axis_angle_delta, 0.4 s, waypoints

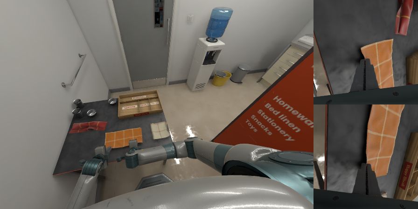R 438 83 826, 61 0 -79, 79 -1 61, 2. L 440 281 823, 61 -1 -79, 79 0 61, 2. Base. Head -12 50. Camera 128 -14 1634, 62 -13 -77, -21 -98 0

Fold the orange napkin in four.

right position: -0.3 0.0 -0.2; rotation: -0.59 -0.79 -0.15 0.3; gripper: 0.0
left position: -0.2 0.1 -0.2; rotation: -0.68 -0.73 0.01 0.6; gripper: 0.0
base: 0.0 0.0 0.0
